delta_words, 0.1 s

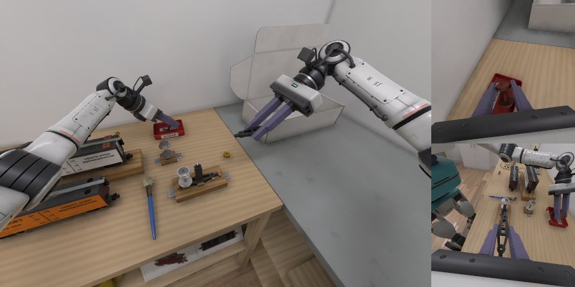R 106 286 370, -70 66 -28, -37 1 93, 27. L -184 404 588, 46 75 46, 70 0 -71, 40. Base. Camera 452, 0 67 75, 100 0 0

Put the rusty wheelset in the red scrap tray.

R right 0 close 27 L right 5 down 8 away 5 tipaway 0 close 2
